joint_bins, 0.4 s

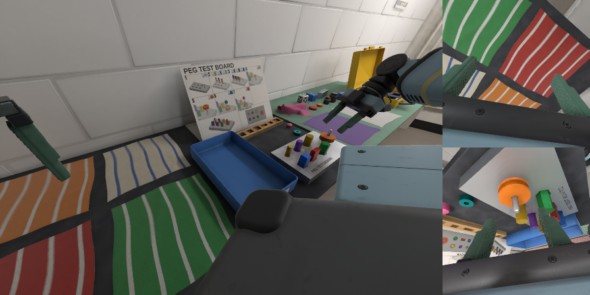R joints 100 131 -77 77 141 -93 -97, 150 -701 106, 41 40 -82, -70 71 -1, 62. L joints 155 11 -83 88 120 -103 82, 432 -2 239, 0 0 -100, 0 100 0, 110. Torso joints 296. Base. Head -54 37. Camera 198 -71 370, 46 -65 -60, -81 -58 0

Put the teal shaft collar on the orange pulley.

106 116 156 127 104 128 123 143 128 128 128 128 128 128 128 255 128 128 128 128 128 128
